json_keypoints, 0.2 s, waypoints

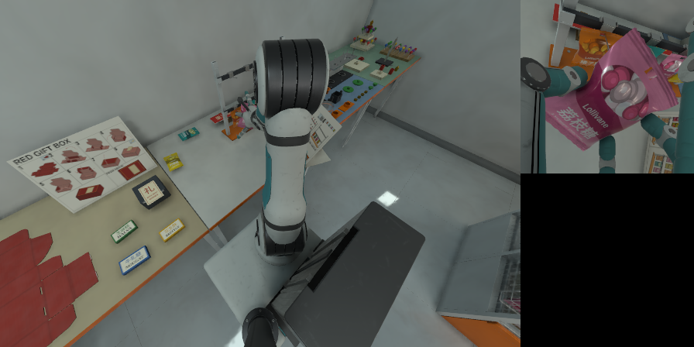R 581 -329 237, 78 -32 -54, -55 -76 -34, 70, tips 0 -43 146, 104 -34 137, 26 35 146, -25 35 146, -109 -36 133. Base. Camera -6 137 799, 42 -39 -82, -68 -73 0
{"arm": {"points": [488.0, -290.1, 301.9, 606.1, -294.1, 252.2, 556.5, -363.1, 221.8], "thumb": [0.0, -42.6, 146.5], "index": [104.3, -33.6, 136.7], "middle": [25.7, 35.5, 146.2], "ring": [-25.2, 34.9, 146.4], "little": [-109.0, -35.7, 132.7]}, "base": [0.0, 0.0, 0.000]}

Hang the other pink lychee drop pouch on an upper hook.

{"arm": {"points": [499.0, -316.8, 319.6, 620.6, -302.2, 283.6, 593.2, -382.4, 263.7], "thumb": [0.0, -40.7, 146.5], "index": [108.7, -35.0, 132.6], "middle": [25.1, 34.1, 146.1], "ring": [-24.9, 34.5, 146.2], "little": [-109.3, -35.7, 132.6]}, "base": [0.0, -0.2, 0.000]}
